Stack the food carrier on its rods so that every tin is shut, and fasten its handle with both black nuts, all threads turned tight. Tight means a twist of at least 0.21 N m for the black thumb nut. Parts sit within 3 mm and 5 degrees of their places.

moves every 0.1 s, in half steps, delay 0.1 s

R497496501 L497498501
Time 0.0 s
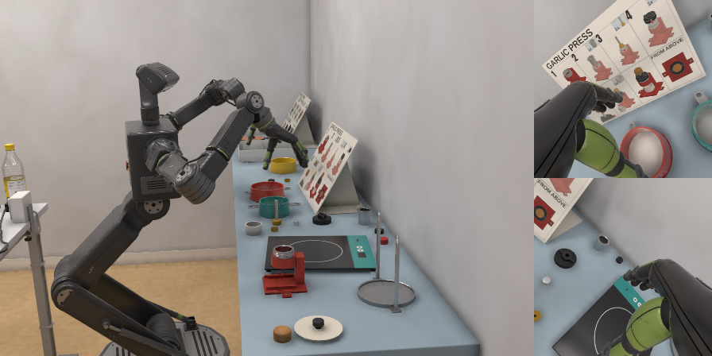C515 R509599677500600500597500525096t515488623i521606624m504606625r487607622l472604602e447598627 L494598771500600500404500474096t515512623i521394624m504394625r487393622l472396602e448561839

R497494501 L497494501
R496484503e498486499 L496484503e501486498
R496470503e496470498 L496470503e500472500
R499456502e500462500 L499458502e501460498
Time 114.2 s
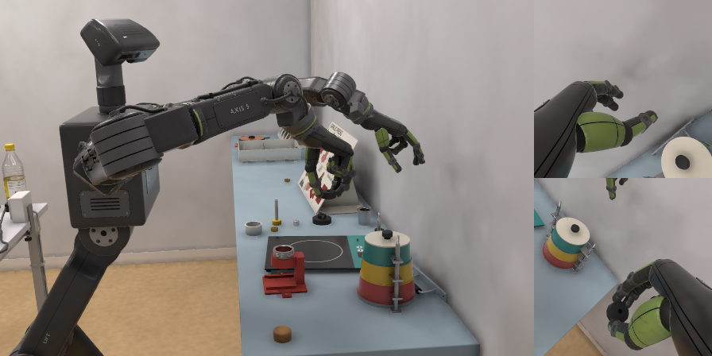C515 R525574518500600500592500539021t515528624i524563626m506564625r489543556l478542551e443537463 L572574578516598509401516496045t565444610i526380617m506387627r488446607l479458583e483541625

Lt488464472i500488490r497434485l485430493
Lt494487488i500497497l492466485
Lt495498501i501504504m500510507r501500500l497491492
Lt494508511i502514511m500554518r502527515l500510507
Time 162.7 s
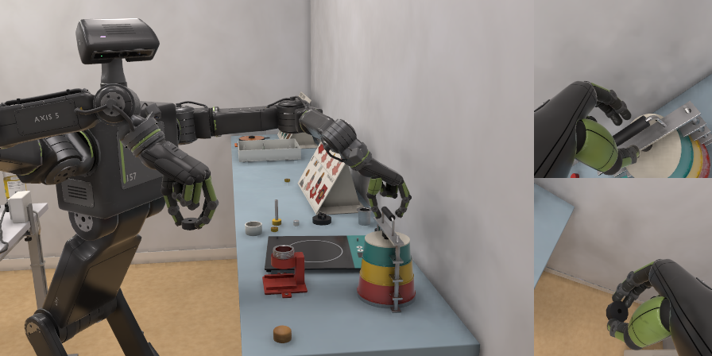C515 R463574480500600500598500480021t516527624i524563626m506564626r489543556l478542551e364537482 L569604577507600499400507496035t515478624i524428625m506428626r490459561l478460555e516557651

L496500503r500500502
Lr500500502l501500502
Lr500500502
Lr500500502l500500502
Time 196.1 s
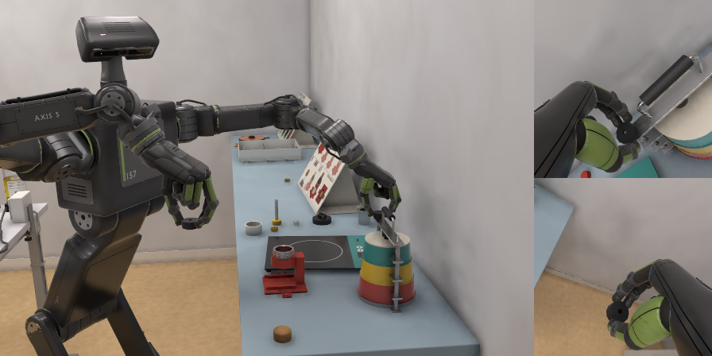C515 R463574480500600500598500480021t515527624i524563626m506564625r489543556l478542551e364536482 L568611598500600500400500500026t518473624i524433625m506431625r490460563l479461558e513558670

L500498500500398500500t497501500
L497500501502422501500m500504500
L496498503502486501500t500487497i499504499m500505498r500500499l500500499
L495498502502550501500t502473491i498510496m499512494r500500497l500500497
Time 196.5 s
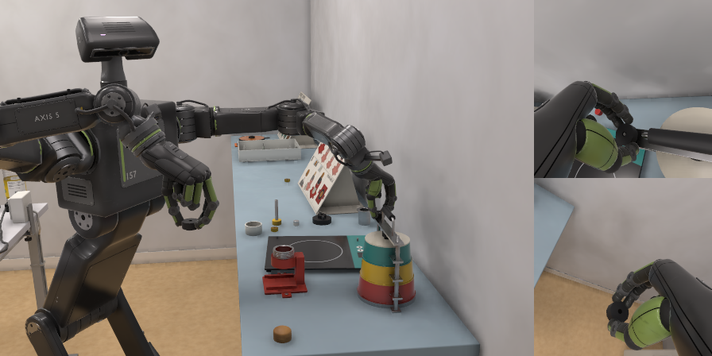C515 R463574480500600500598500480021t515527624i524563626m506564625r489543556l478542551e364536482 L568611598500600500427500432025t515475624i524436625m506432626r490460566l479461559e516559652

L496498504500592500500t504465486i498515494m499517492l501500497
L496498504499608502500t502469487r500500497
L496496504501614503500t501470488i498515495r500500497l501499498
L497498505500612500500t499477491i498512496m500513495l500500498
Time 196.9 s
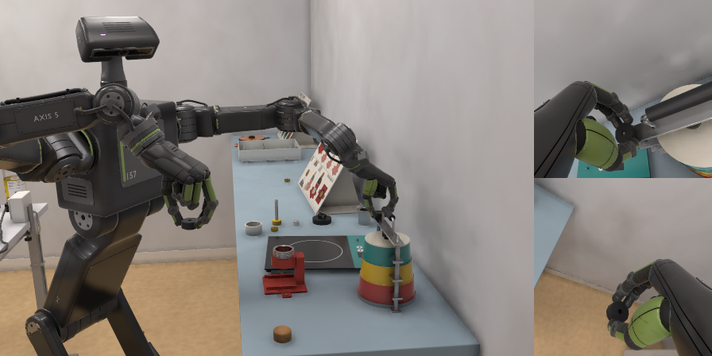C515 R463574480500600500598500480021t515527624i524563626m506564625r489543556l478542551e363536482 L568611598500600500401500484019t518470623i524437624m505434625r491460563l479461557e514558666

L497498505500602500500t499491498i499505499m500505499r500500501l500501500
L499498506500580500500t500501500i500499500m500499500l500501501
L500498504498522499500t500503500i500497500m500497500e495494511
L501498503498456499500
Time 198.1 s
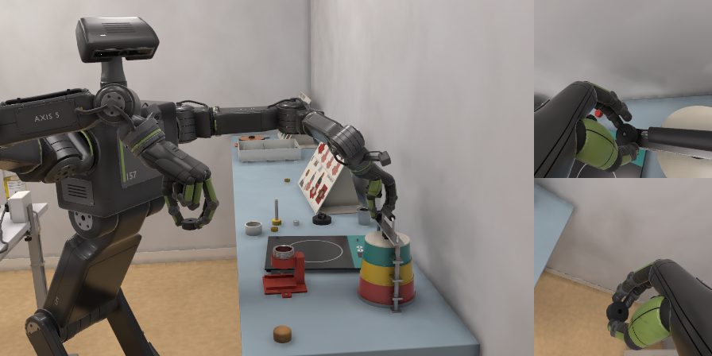C515 R463574480500600500598500480021t515527624i524563626m506564625r489543556l478542551e364536482 L569610598501600500426501432028t515475625i523431626m506432626r490460566l479461560e516558651

L496498504499584502500t503468488i499515495m499515493r500500497l501500497
L497498505500606500500t501478493i499508498m500513495l501500497
L497498505502614501500t499476491i499509497m500514494r500500497l501500497
L497498505502612501500t498478492m500513495l500500498
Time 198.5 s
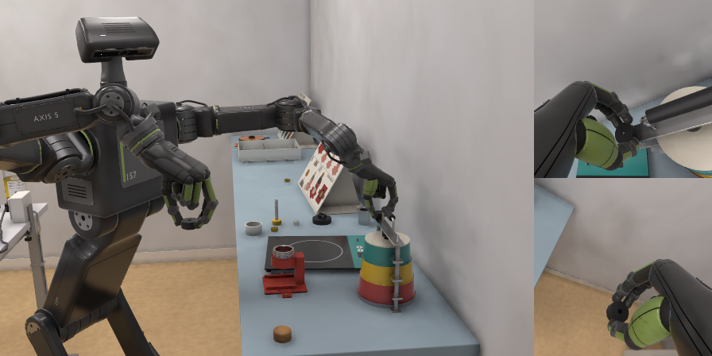C515 R463573480500600500598500480021t515527624i524563626m506564625r489543556l478542551e364536482 L568611598500600500400500490020t519469624i524436624m506433625r490460563l479461556e513558669

L497498505499604502500t499490497i499504499m500506498r500500499l501500500
L499498506497588501500t500501500i500499500m499500500r500500502l500500502
L500498504498534499500t500503500i500498500m500498500
L501498503498468499500i500498500m500498500
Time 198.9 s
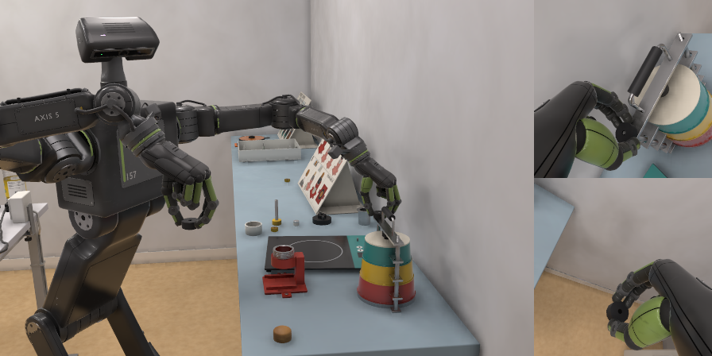C515 R463574480500600500598500480021t515527624i524563626m506564625r489543556l478542551e364536482 L567611598500600501415500553021t520470624i524435624m506433625r490460562l479461556e510559679

L500498500500420500500e515490461
L501498498498398499500
Rt503526491m500489496 L504498497499388497500
Re502502501 L503500499500384500500t496501501i500499501m501501500r500500502l500500502e523496395
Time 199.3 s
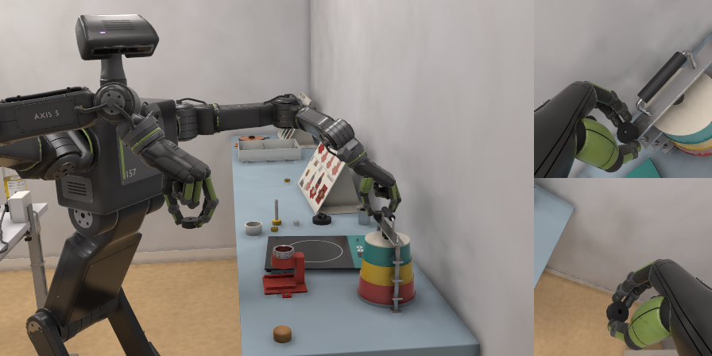C515 R463573480500600500598500480021t515527624i524563626m506564625r489543556l478542551e364535481 L568610598500600500400500509026t519473624i524432625m506431625r490460563l479461557e512558672

L500498500500392500500t496502501i500502501m501505500r500500503l500500503
L499498502503406499500t497501500i500503500
L497498501502458501500t499499500i500502500m500502500
L496498500502528501500t501485496i499505498m499505497r500500499l501500499
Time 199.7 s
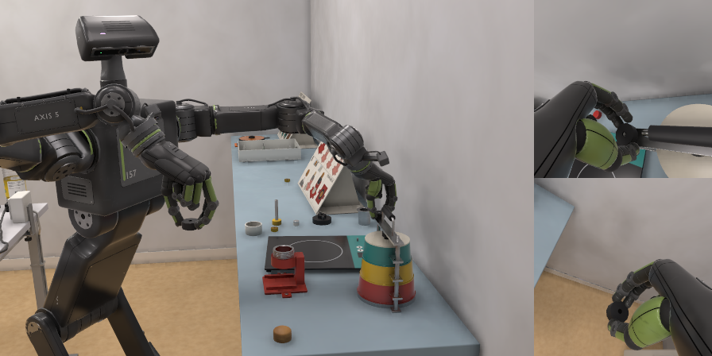C515 R463574480500600500598500480021t515528624i524563626m506564625r489543556l478542551e364535482 L569611598501600500426501433026t515475625i524434625m507433626r490460566l478461560e516558651

L495498502499578502500t502473492i498510497m499511495r500500497l501500497
L496498504499602502500t502473490i498511496m499513494
L497498505500612500500t501479493i499509497m500511496r500500497l501500497
L497498505500614500500t499478492i499511497m500513495r500500497
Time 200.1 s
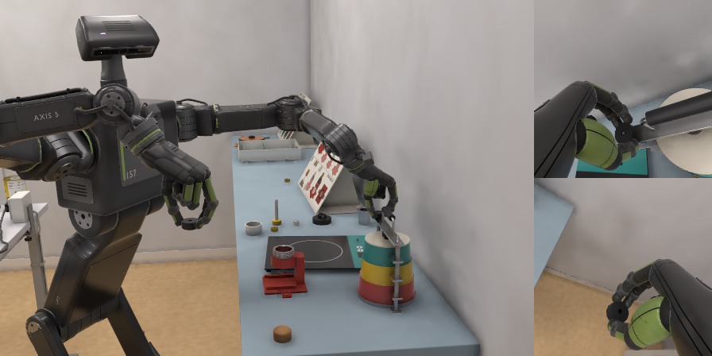C515 R463574480500600500598500480021t515528624i524563626m506564625r489543556l478542551e363536482 L568611597500600500403500475020t517470624i523436625m505433625r490460564l479461557e514557664

L497498505500606500500t499489497i499505499m500506498r500500499l500500499
L499498506500592500500t499500500i499500500m500500501r500500502l500500501
L500498504500548500500t500502500i499498500m500498500r500500502
L501498503498480499500t499502500i500498500m500497500
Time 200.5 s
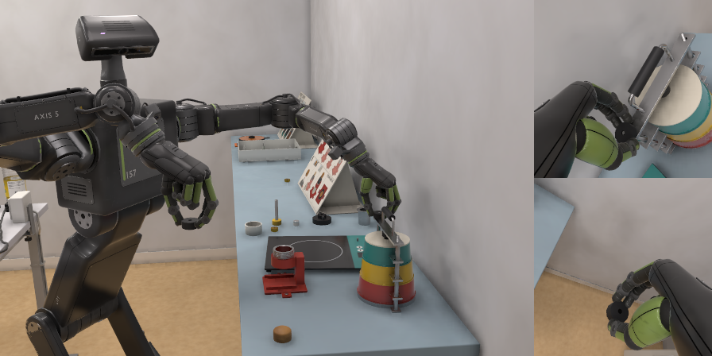C515 R463574480500600500598500480021t515528624i524563626m506564625r489543556l478542551e364535482 L567611598500600501414500551022t518470624i523435625m505433625r490460562l479461556e510558678

L502498501499426502500
L503498499500398500500m500499500
L501498498499386497500m500501500
L503498499499382497500
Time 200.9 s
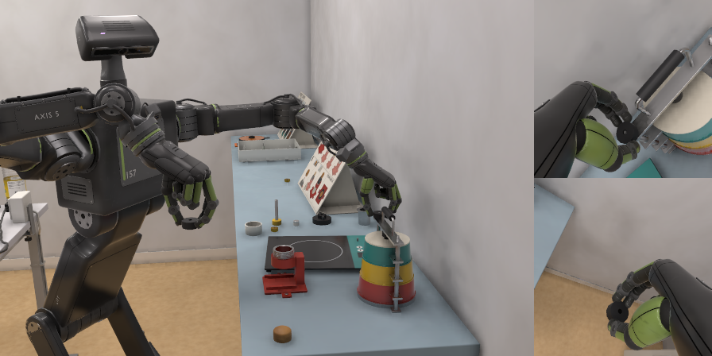C515 R463574480500600500598500480021t515528624i524563626m506564625r489543556l478542551e364535482 L568611598499600500401499512027t517473624i523433625m505430625r490460563l479461557e512558672

L500498500500390500500t498501500i500503500m501505500r500499503l500500503
L500498500502406501500
L497498501i500503500m501505500
L495498502500518500500t501486497i499504499m500505498r500500499l500500499
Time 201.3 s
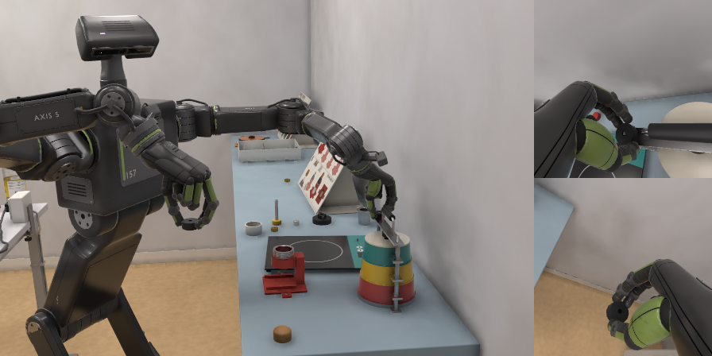C515 R463574480500600500598500480021t515528624i524563626m506564625r489543556l478542551e364535482 L568611598500600500425500433026t515475624i523435625m506432626r490460566l479461560e516559651

L496498503500574500500t502473491i499510496m499512494r500500497l500500497
L496498504499602502500t503466486i498515495m499516492
L496498504501614503500t501473490i499512496m500513494r500500497l501499497
L497498505502614501500t500472489i498512496m500514494r500500497
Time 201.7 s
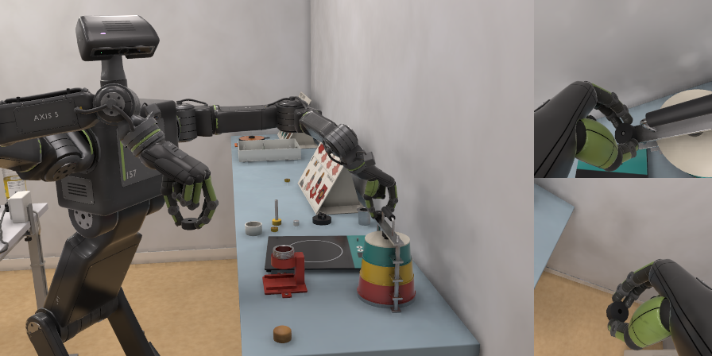C515 R463574480500600500598500480021t515528624i524563626m506564625r489543556l478542551e363536482 L568611598500600500404500473020t518470624i524437624m505434625r490460564l479461557e515558663

L497498505500608500500t499485495i499507498m500508497r500500499l500500499
L497498505498592499500t500499500i500501500m500501500r500500501l500501501
L500498504498570499500t500502500i500498500m500498500r500500502
L500498504498534499500t499502500i500498500m500498500l500500501
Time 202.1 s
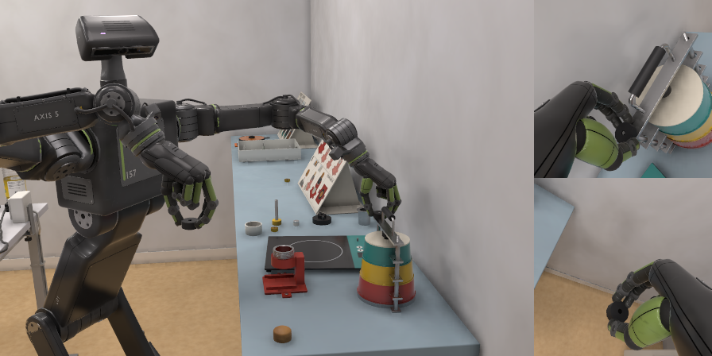C515 R463574480500600500598500480021t515528624i524563626m506564625r489543556l478542551e364535482 L567611598500600501413500549021t519470624i524436625m505433625r490460562l479460556e510559678

hold
L499498502499502502500
Lt499500500
L499498502500500500500
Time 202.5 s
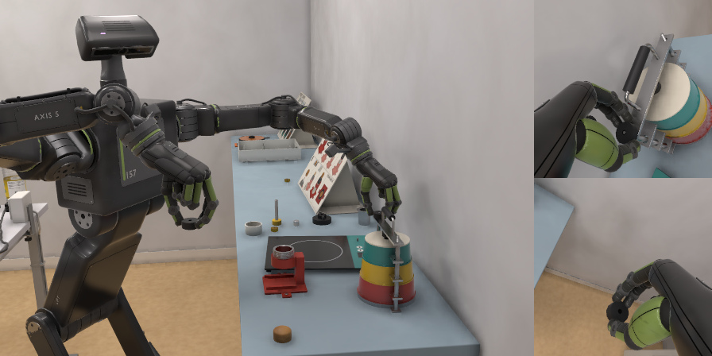C515 R463574480500600500598500480021t515528624i524563626m506564625r489543556l478542551e364535482 L567611598500600500422500562025t519473624i524433625m505431625r491460563l479460557e510559680

L499498502500484500500
L500498500500452500500
L501498498500424500500
L501496498501402498500t500500499i499500499
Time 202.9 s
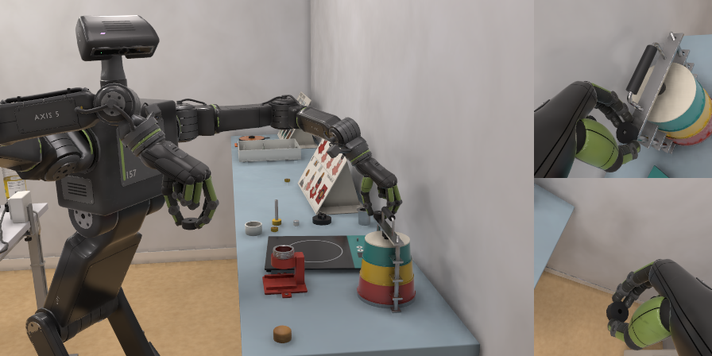C515 R463574480500600500598500480021t515528624i524563626m506564625r489543556l478542551e364535482 L568611598500600500409500542026t518473624i524433625m505431625r491460563l479460557e511559676

L499496497501390498500i499500500
L501496498499386497500
L501498498501390498500t497503501i500502501m501504500r500500503l500501503
L500498500503402499500
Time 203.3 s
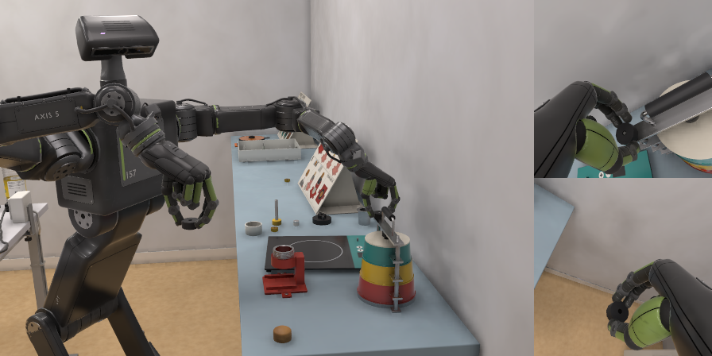C515 R463574480500600500598500480021t515528624i524563626m506564625r489543556l478542551e364535482 L568611598500600499407500463027t517474623i523433625m505431625r491460563l479460557e515559658

L496498503502438501500i500503500m501504500
L496498503500506500500t500495499i500501499m500502499r499500500
L496498504500564500500t501488498i500503499m499506498r500500497l501499498
L494498504499598502500t502482495i499506498m499508496r500500497
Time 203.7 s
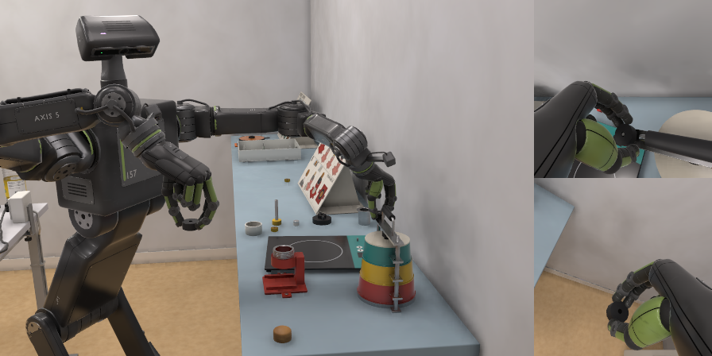C515 R463574480500600500598500480021t515528624i524563626m506564625r489543556l478542551e364535482 L569611597500600500422500438026t515476624i523436625m507433626r490460566l478461560e516559653

L496498504501612503500i499507498m500508497r500500497l501499497
L496498504502614501500t499485496i499508498m500510497r500500497l501500497
L498498504500610500500t498491498i499506499m500506498r500500498l500500499
L498498504499598502500t499498500i500501500m500501500r500500501l500500501
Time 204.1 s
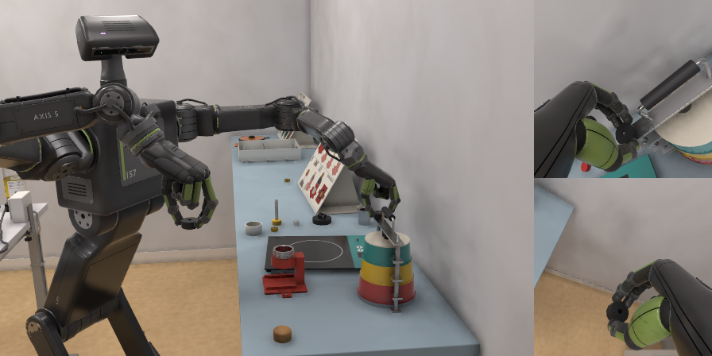C515 R463574480500600500598500480021t515528624i524563626m506564625r489543556l478542551e363535482 L568611598500600501401500511021t518471623i524436625m506434625r490460562l479460556e513559672

L497498505498564499500t500501500i500498500m500498500
Re502498501 L500498504498500499500t500501500i500498500m500498500e499494502
L501498503498442499500l500500501
L501498498498408499500
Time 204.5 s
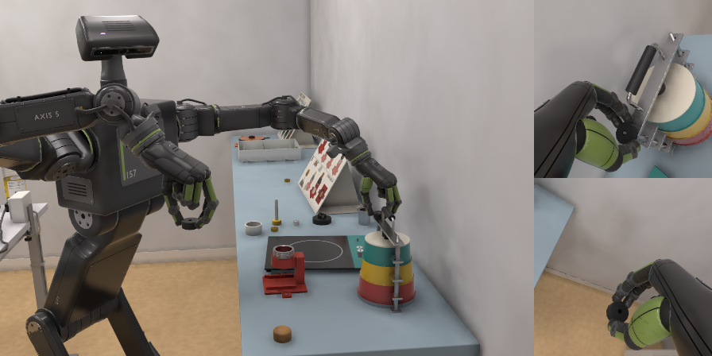C515 R463574480500600500598500480021t515528624i524563626m506564625r489543556l478542551e364535482 L567611598500600500414500550025t518473624i524434625m506432625r490460563l479460557e510559678

L502498496498394499500
L503498499500386500500
L500498500501386498500t497501500i500503500m501505500r500500503l500501502
L500498500501398498500
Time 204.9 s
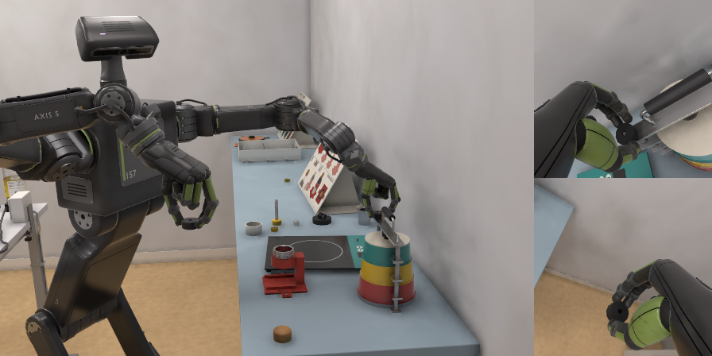C515 R463574480500600500598500480021t515528624i524563626m506564625r489543556l478542551e364535482 L568611598500600499406500467026t517474624i524434625m506432625r490460563l479460558e515559659

L497498501502428501500t498500500i500499500m500499500l500500501
L495498502502492501500t500492499i500501500m499502499r500500499
L495498502502554501500t501485497i499504499m499506497r500500497l501500497
L496498504499594502500t502482495i499508498m500510496l501500497
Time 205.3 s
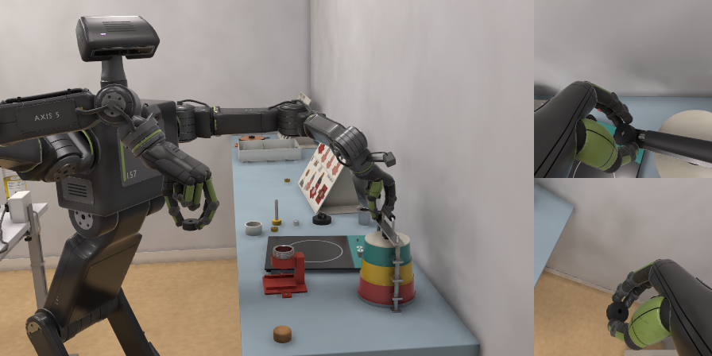C515 R463574480500600500598500480021t515528624i524563626m506564625r489543556l478542551e364535482 L568611597501600500423501436025t515473624i524435625m506431626r490460566l478461559e516559652

L497498505499610502500t500485495r500500497
L497498505500614500500t499484495i499508498m500510497r500500497l501499497
L497498505500610500500t498488497i499506498m500508498r500500498l500500498
L497498505500600500500t499496499i500502499m500502499r500500501l500500501
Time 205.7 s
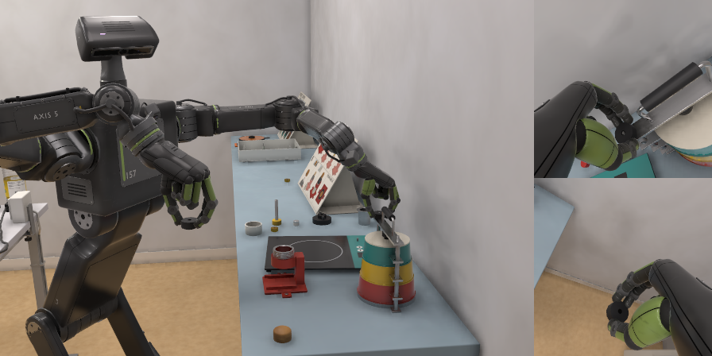C515 R463573480500600500598500480021t515528624i524563626m506564625r489543556l478542551e364535482 L567611598500600500402500518020t518470624i524436625m506433625r491460561l479460555e512559675

L500498504500576500500t500501500i500499500m500499500
L501498503498514499500t500503500i500497500m500497500
L501498503498452499500e508494479
Rt504525491m500489496 L502498501500414500500
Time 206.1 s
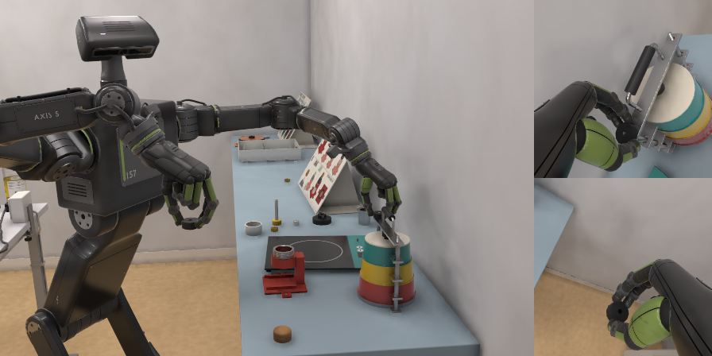C515 R463574480500600500598500480021t515528624i524563626m506564625r489543556l478542551e364535482 L567611598500600500415500552024t518472624i524434625m506431625r491460563l479461557e510559679

L502496496498396499500m500501500
L504496497498386499500
L501496498501384498500t497496500i500503500m500505500r500500503l500500503e520494394
L500498500501396498500t497501500m500505500
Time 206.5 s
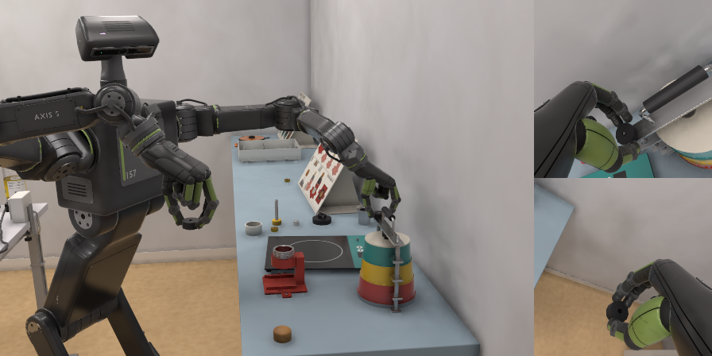C515 R463574480500600500598500480021t516528624i524563626m506564626r489543556l478542551e364535482 L568611598500600499404500470027t517474624i524433625m506431625r491460563l479461557e515558660

L499498502503418499500t498501500i500501500m500502500
L496498503502478501500t501494499i499500500m500502499l500500499
L495498502499544502500t501486497i499503499m500506497r500500497l500500497
L496498504499588502500t502482495i499506498m500509496l501500497
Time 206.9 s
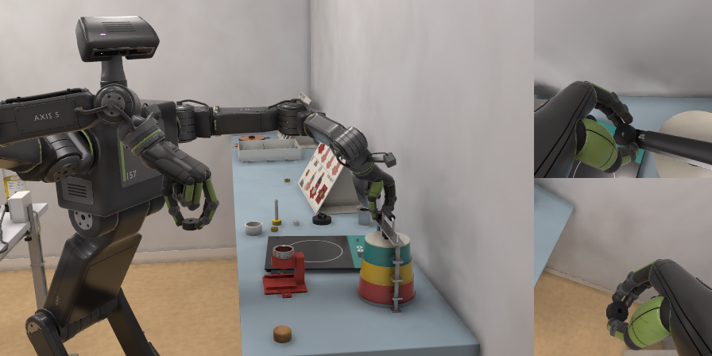C515 R463574480500600500598500480021t516528624i524563626m506564626r489543556l478542551e364535482 L568611597501600500424501435025t515474624i524435625m506432626r491460566l479461559e516558651

L496498504500608500500t500484495i499507498l501499497
L498498504500612500500t499484495i499508498m499510497r500500497
L498498504501614503500t498487496i499507498m499508497l500500498
L498498504500602500500t499494499i500502500m500503499r500500499l500501500
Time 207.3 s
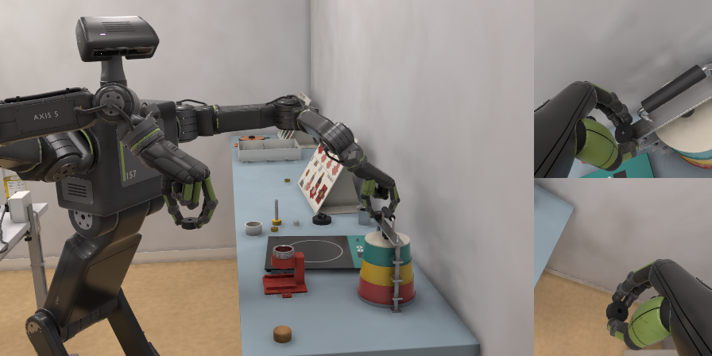C515 R463573480500600500598500480021t516528624i524563626m506564626r489543556l478542551e363535482 L568611597500600500400500503021t517471624i523436625m506433625r491460562l479460556e513558670

L497498505498584499500t500501500i500499500m501499500r500500502l500501501
L500498504498528499500t500502500i500497500m501497500r500500502
L502498501498462499500l500500501
L503498499500418500500
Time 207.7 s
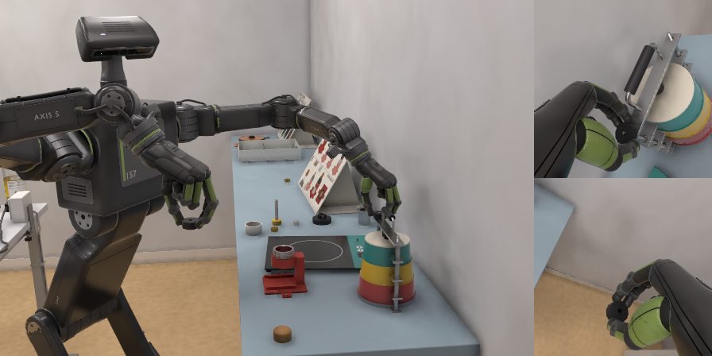C515 R463574480500600500598500480021t516528624i524563626m506564626r489543556l478542551e364535482 L567611598500600500413500549025t518473624i524433625m506431625r491460563l479461556e511559678

L501496498500398500500
L501496498498388499500e523492413
L503498499499384497500t498499500i500500501m500502500r499500503l500500503
L502498501501392498500t498501500i500502501m500505500
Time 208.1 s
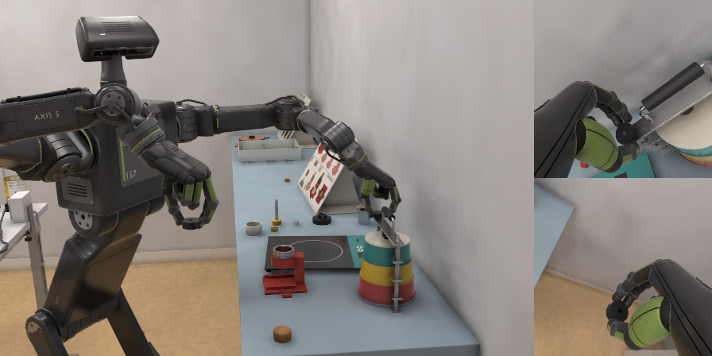C515 R463574480500600500598500480021t516528624i524563626m506564626r489543556l478542551e364535482 L568611598500600499403500475027t517474624i523433625m507430625r491460563l479461556e515558661

Rt502524491 L499498502502410501500i500503500
L497498501502466501500i500501500m500502500
L496498500502532501500t500492499i500503499m499503499r500500499
L495498502500582500500t501485497i499505498m499507497r500500497l501500497
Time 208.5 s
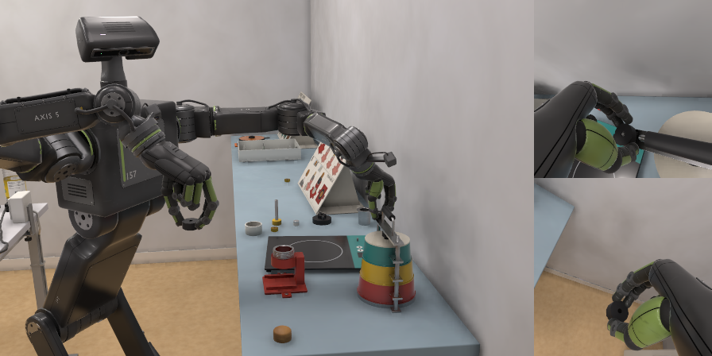C515 R463574480500600500598500480021t516528624i524563626m506564626r489543556l478542551e364535482 L569611597500600500425500433026t515475624i523435625m507432626r490460566l478461559e516558651

Rt502525491i497485495m500488495 L496498504499604502500t501482495i499508498m500509496
L496498504499612502500r500500497
L496498504500614500500i499507498m500509497l500500498
L497498505500606500500t499493498i499503499m500505499l500500499
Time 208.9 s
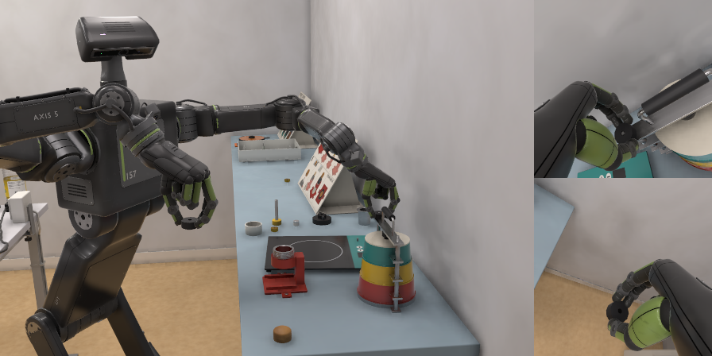C515 R463573480500600500598500480021t515528624i524563626m507564626r489543556l478542551e363536482 L568611597500600500400500498020t517470624i523437625m506433625r490460563l479461557e513558669

L498498504500592500500t500501500i500499500m499500500r500500501l500500501
L500498504498540499500t500503500i500497500m500498500
L501498503498472499500m500497500
L502498501500424500500
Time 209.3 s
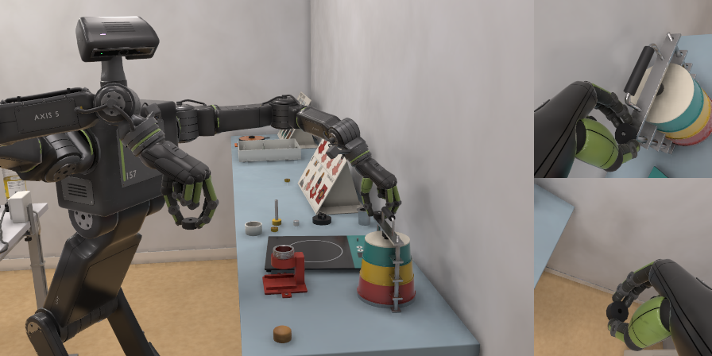C515 R463574480500600500598500480021t515528624i524563626m507564626r489543556l478542551e364535482 L567611598501600500416500555024t518472624i523435625m506432625r490460563l479461557e510559679

L502498496498400499500e521490435
L504498497498390499500
L503496499501386498500m500501500
L500496500501390498500t498501501i500503501m500505500r500500503l500500503
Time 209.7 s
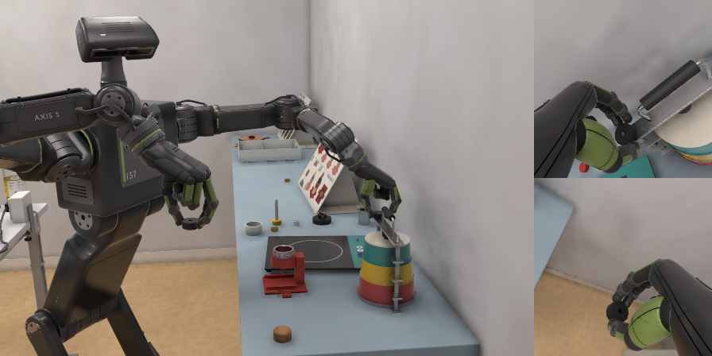C515 R463574480500600500598500480021t515528624i524563626m507564626r489543556l478542551e364536482 L568611598500600499402500479027t517474624i523433625m506430625r490460563l479461557e515558662

L499498502500404500500
L498500504502452501500m500505500
L496500503502518501500t500495499i500500499m500502499r500499500l501500500
L495498502502574501500t500489497i500503498m500505497r500499498l501500498
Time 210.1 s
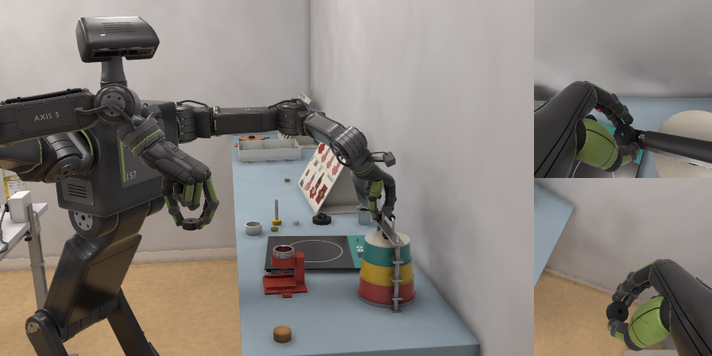C515 R463574480500600500598500480021t515528624i524563626m507564626r489543556l478542551e364536482 L569611597501600500426500433026t515475625i523436626m506432626r490460566l478461560e516558650

L495498502499604502500t501483495i499506497m500508496r500500497l501500497
L494498504499612502500t500484495i499506498r500500497
L496496504500612500500t499484496i499507499m500510497r500500497l501500497
L496498503500608500500t499492498i500504499m500505498r500500499l500500499
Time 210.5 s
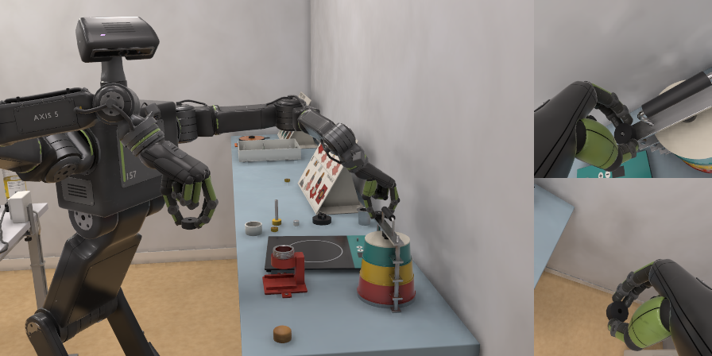C515 R463573480500600500598500480021t515528624i524563626m507564626r489543556l478542551e363536482 L568611597500600500400500494020t517471624i523437624m506433625r490460563l479461557e514558668

L497498505500594500500t499500500i500501500m500501500r500500501l500500501
Rt503525492i497486495 L498498504498570499500t500502500i500498500m500498500r500500502
L498498504498534499500t500502500i500497500m500498500
hold
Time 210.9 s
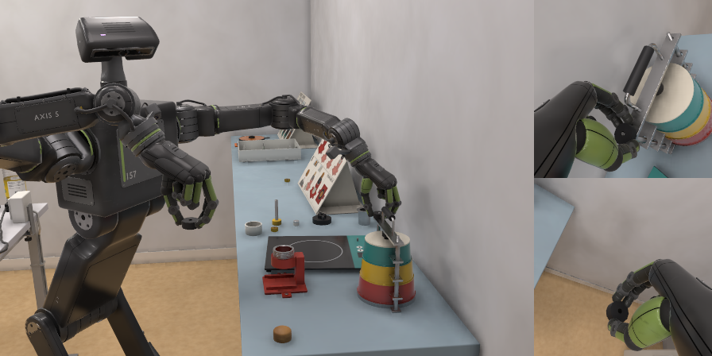C515 R463574480500600500598500480021t515528624i524563626m507564626r489543556l478542551e364536482 L567611597501600500421500561024t518473624i524436625m506432625r490460563l479461557e510559679

Lt499501500
hold
Rt503524492i498487496m499489495
hold
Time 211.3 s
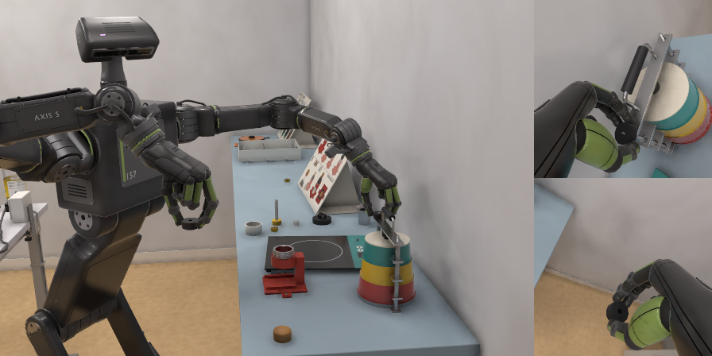C515 R463574480500600500598500480021t516527624i524563626m507564626r489543556l478542551e364536482 L567611598501600500422501562026t517474624i524434625m506431625r490460564l479461557e510559680

Li500499500r500500501l500500501
hold
hold
L498496499500466500500t499501500i500498500r500500501
L498494499500430500500t499502500l500500501
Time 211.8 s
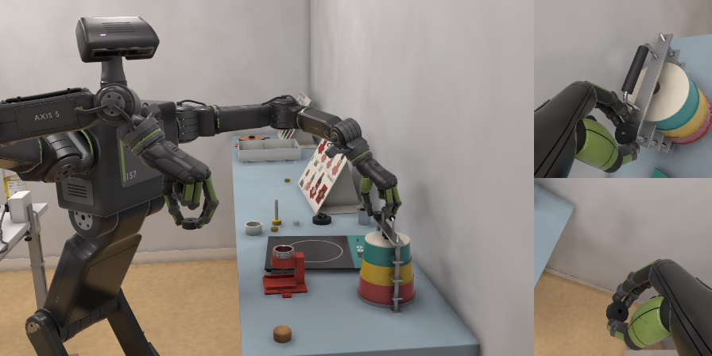C515 R463574480500600500598500480021t516527624i524563626m506564625r489543556l478542551e364536482 L567611598500600500420500559027t517474624i524433625m506431625r490460565l479461558e510559679

L499494497500408500500e518488451
Re504504497 L501498498500396500500
L504498497499386497500e523494409
L503500499501384498500t499496500i500503500m500504500r500500501
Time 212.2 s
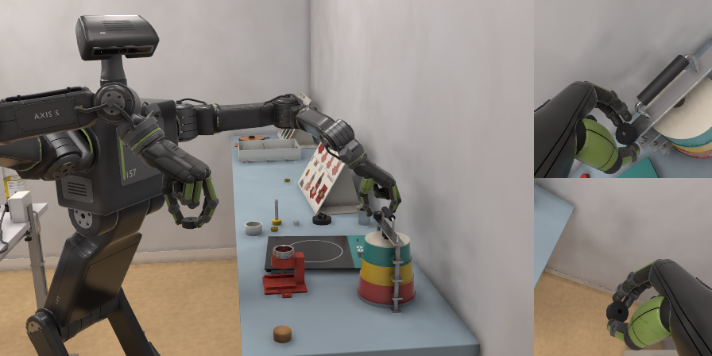C515 R463574480500600500598500480021t516527624i524563626m506564625r489543556l478542551e364536481 L568611597499600499400499492030t516476624i524431625m506430625r490460565l478461559e514558665

L502496501501396498500m501500500
L498500504503416499500m500499500
L496498503502478501500t500497501i500503501m500499500
L496498503502544501500t500496499i499501500m500504499r500500499
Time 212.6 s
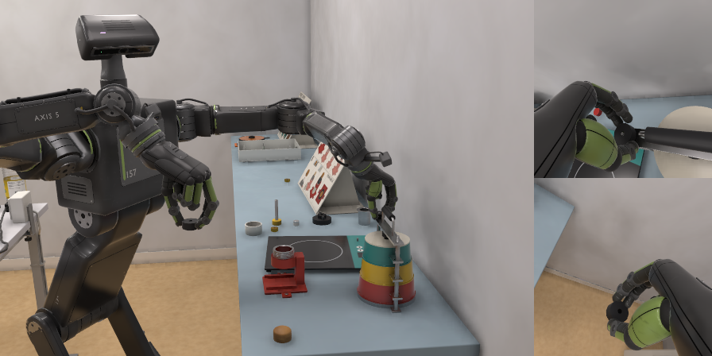C515 R463574480500600500598500480021t516527624i524563626m506564625r489543556l478542551e364536481 L568611597501600500426500433025t515473624i524434625m507430625r490460566l478461559e516558650

L495498506500588500500t501490497i499504499m500509498r500500497l501500498
L495498506500608500500t501486495i499505498m500510497
L496498504500614500500t500485495i499506498r500500497l501500497
L496498504499614502500t498488496i499505498m500507497
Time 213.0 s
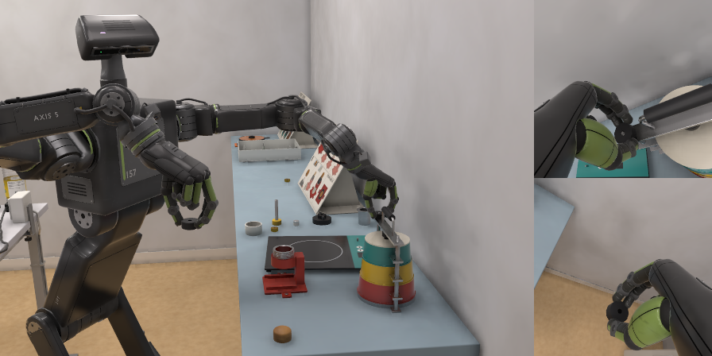C515 R463574480500600500598500480021t516527624i524563626m506564625r489543556l478542551e363536481 L568611597500600500402500481021t518470624i523436625m506432625r490460564l479461558e514557665

L496498504499602502500t499495499i500502500m500503499r500500499l500499500
L497498505500584500500t500501500i500499500m500499500r500500502l500500502
L501498503498524499500t500503500i500497500m500497500r500500502e496514512
L502498501498454499500
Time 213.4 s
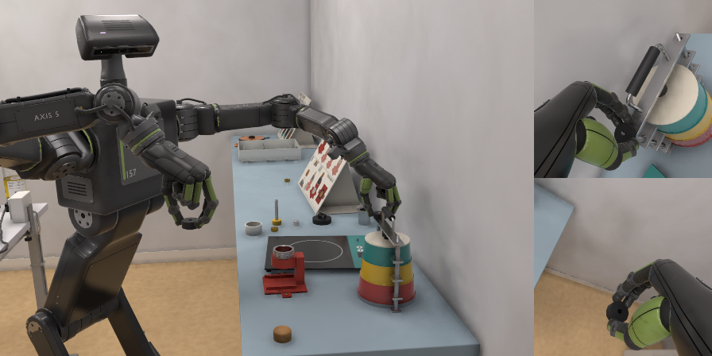C515 R463574480500600500598500480021t516527624i524563626m506564625r489543556l478542551e364536481 L567611598500600501415500553022t518470624i524435625m506431625r490460563l479460557e510558678

L501498498498410499500m500499500
L502494496498390499500t497500501i500498501m500502501r500500502l500500502
L503496499501388498500t497497501i500498501m500504500
L503498499501398498500m500505500
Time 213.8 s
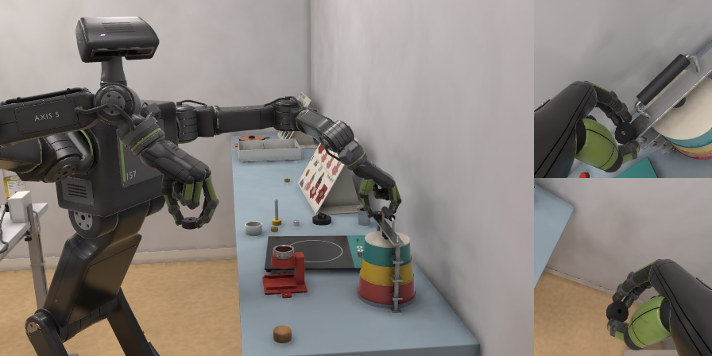C515 R463573480500600500598500480021t516527624i524563626m506564625r489543556l478542551e364536482 L567611597500600499400500501027t517473624i523432625m506429625r491460565l479461559e513559670

L500498500501458498500t499500500m500503500
L496498503502540501500t502493498i500503499m500503499l500500499
L495498506501590503500t502487496i500507498m500507497r500500497l500500497
Rt501524492 L494498508499610502500t501484495i499508498m500508497r500500498l501500498
